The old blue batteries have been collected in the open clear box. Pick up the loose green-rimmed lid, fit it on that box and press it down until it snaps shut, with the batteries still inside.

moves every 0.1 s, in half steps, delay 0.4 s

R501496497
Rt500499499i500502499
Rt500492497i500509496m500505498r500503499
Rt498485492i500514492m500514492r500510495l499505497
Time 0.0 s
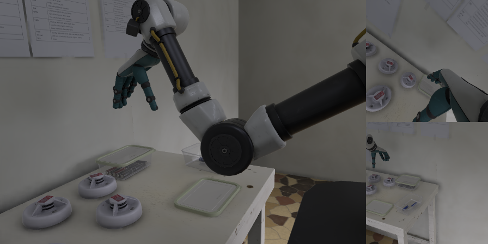C513 R467526421500600500414500551096t515488623i521606624m504606625r487607622l472604602e519540376

Rt499481488i500521486m500516489r500514491l499511492
Rt499484487i500518485m500515488r500519485l498517485
Rt500491492i500511489m500512490l499513488
Rt501496495r500509493
Rr500504497l499505495
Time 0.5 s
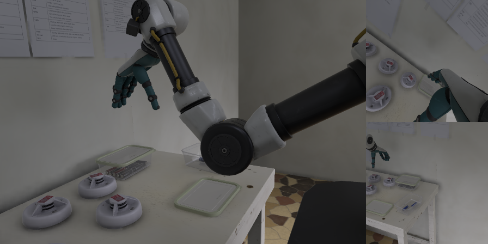C513 R467526421500600500414500551096t514477618i521614620m504616620r487613619l471607600e519540376

Rl499503496
R500490496
R502476495e503480501
R503458497e506462499
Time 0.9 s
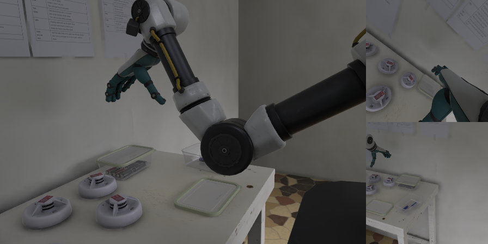C513 R467526421500600500414500551096t515464607i521630607m504630608r487630605l470623587e519539376

R503442497501500502500e509446500
R503442497e507444501
R501448497e507448501
R499454498e506450499
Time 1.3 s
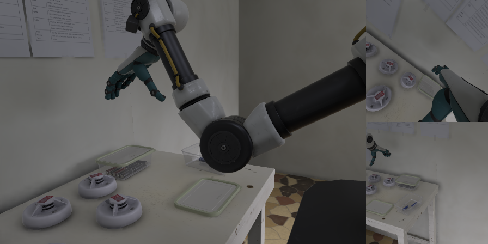C513 R467521421500600500414500551096t515464606i521630607m504630608r487631604l470623586e519535376

R499456498e508454498
R499454498e506452499
R499458498e508456498
R500474496e511466495
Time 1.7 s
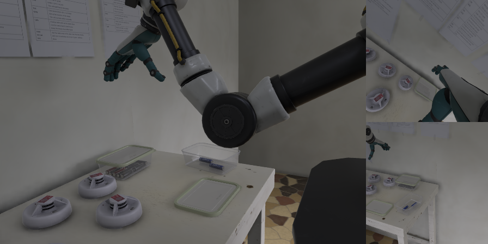C513 R467511421500600500414500551096t515464606i521630607m504630608r487631604l470623586e521525376

hold
R501498497
hold
hold
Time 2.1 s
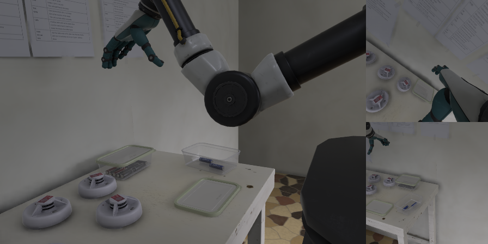C513 R467503421500600500414500551096t515464606i521630607m504631608r487631604l470623586e522516375

hold
R503494497t500501501i500498501m500498501r500498501l501500500
R513498494t500504505i500495505m500495505r500494505l501498502
R524510495501502502500i500495504
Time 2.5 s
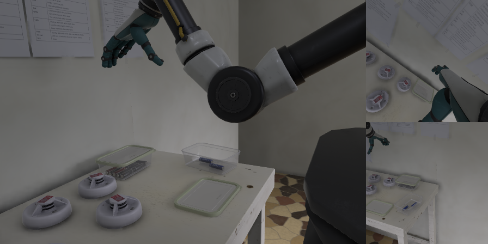C513 R467504421500600500414500551096t515464606i521630607m504631608r487631604l470623586e523515375

R541538503498504501500t500504502i500498501m500499500
R555568510498504501500t500513507i500493503m500496501
R564584510497504499500t500502500i500499501m500498501
R567586507t500507504i500495503m500496503
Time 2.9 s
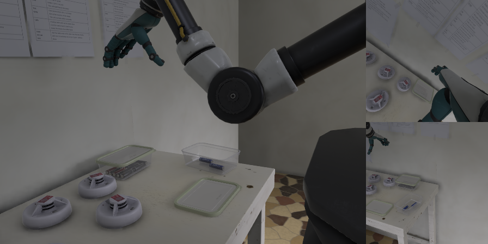C513 R469504421499600500414499551096t515467610i521626611m504627612r487626608l471620590e524517374

R564584501499502498500t500513506i500492504m500494502
R563588497i500491504m500495502
R560588492t500490495i500506497m500504499
R559588490501500497500m500506498
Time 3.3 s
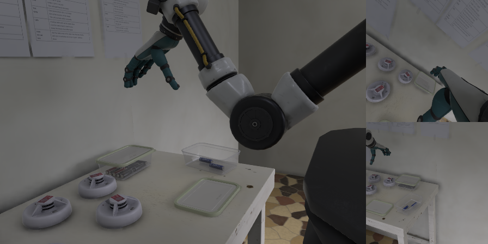C513 R481520423499600499415500553096t515473613i521622613m504624613r487625609l471619591e537532375

R558588487501498497500
R555588486501498497500
R553592482501496497500
R549592482
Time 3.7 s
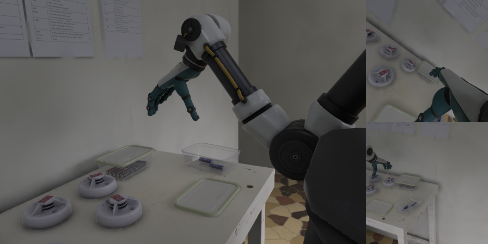C513 R493539423500600499416501554096t515473614i521622613m504624614r487625609l471619591e556545373

R542584481499496498500
R536574483
R525552486
R514532491
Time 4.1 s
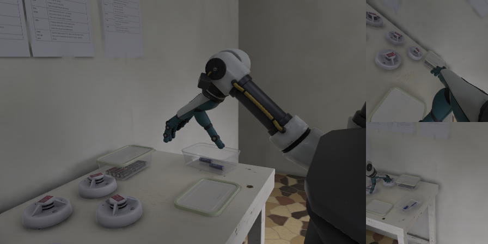C513 R504558420502600499414502552096t515469611i521624612m504625613r487625609l471619591e576553367

R505514496
R501504497
hold
hold
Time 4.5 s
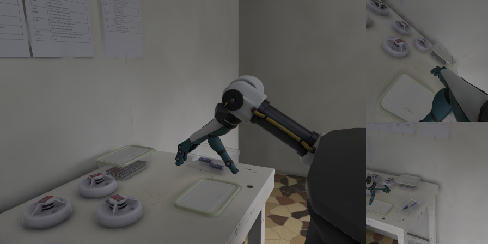C513 R510570417502600499414502551096t515468611i521624612m504625613r487625609l471619591e587554363

hold
hold
R498494496
hold
R498494496
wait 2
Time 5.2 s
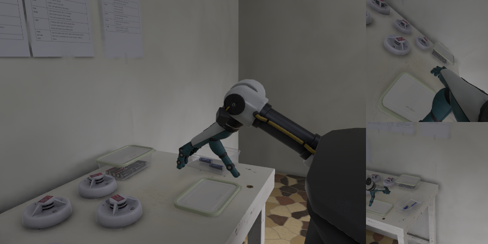C513 R510571417502600499414502551096t515468611i521624612m504625613r487625609l471619591e587555362

hold
R504508494
R507522490
R508542488
R505550491
R504544494
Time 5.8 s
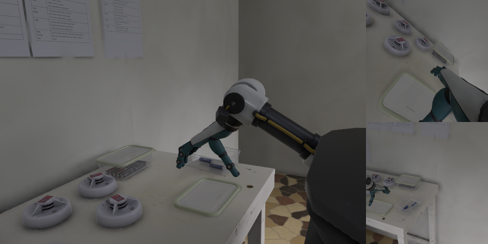C513 R510570417502600499414502551096t515468611i521624612m504625613r487625609l471619591e587555362

R500530496
R499522498
R499520498
R499518498
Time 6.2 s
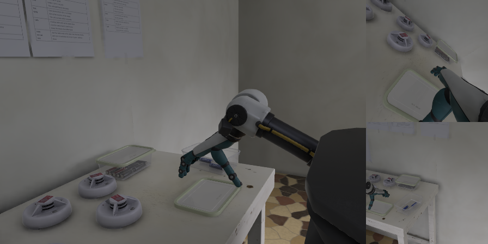C513 R511579415502600499414503551096t515468611i521624612m504625613r487625609l471619590e591555358

R499514498
R499508498
hold
R499500498
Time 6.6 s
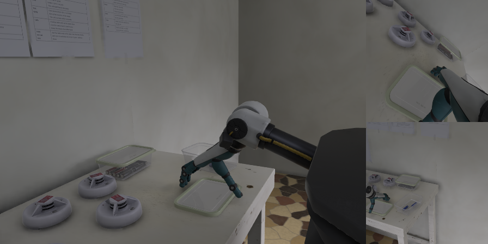C513 R512584415502600499414503551096t515468611i521624612m504625613r487625609l471619590e592555357

hold
hold
R499496498t500507505i500490507m500489508r500490507l501495505
R499492498t500510507i500494505m500494505r500495504l500498502
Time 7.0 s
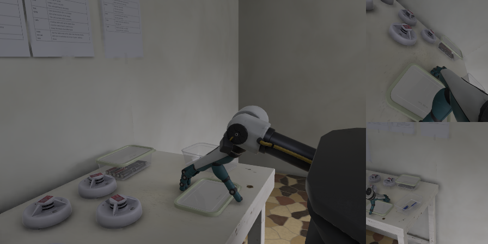C513 R511586415502600499414502551096t515468611i521624612m504625612r487625609l471619590e592555356

R499492498t500505503i500499500m500498500r500496503l500498502
Rt501509503i500498500m500497500r500498502l500498501
Rt501514505i500494502m500495501
Rt501514505l500499501
Rt500511504i500494503m500495502r500498501l500500501
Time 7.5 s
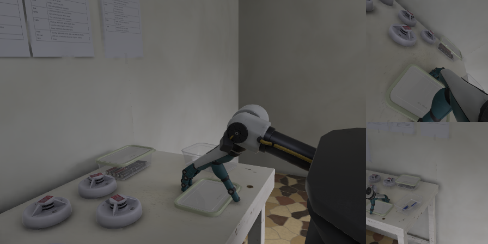C513 R511585415502600499414502551096t515476617i521618616m504622616r487619614l472615594e592555356

Ri500493503r500495502l500499501
R499496498t500510503i500491504l500498502
R499494498m500496502
R499490498t499511503
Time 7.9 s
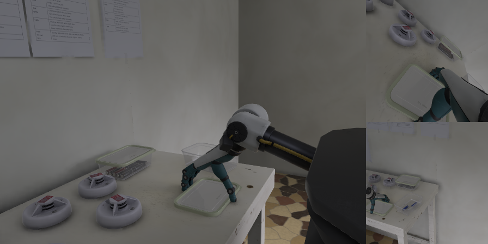C513 R511585415502600499414502551096t516483619i521618616m504619616r487618615l472614595e592555356

R499486498t499513504i500492504l500499501
R499478498l500499501
R499466498
R499446498t499515504i500491504m500497502l500498501
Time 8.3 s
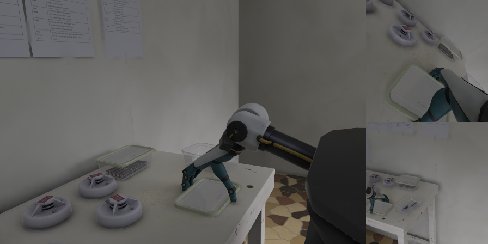C513 R511584415502600499414502551096t516482619i521616617m504617617r487616616l472612597e592555357

R498428505500504500500
R500416515500514500500
R503426525499526498500
R504452533499534498500
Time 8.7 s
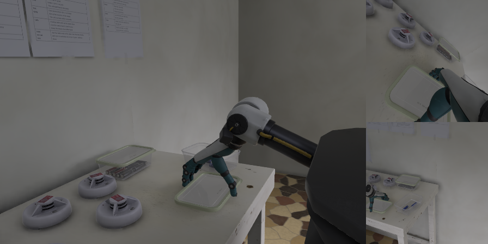C513 R512578415502600499414502551096t515482619i521616618m504617618r487616616l472610598e590555358

R504476538502538499500
R502490539502540499500
R504494538500542500500
R504496538500540500500t501515504r500496502
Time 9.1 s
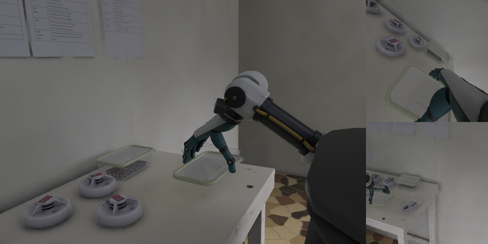C513 R512564420502600498423503563096t515482619i521616618m504617618r487616616l472609598e584554364

R505496540502540499500
R505496540502540499500
R504498538502540499500i499491503r500495502
R504498538502540499500
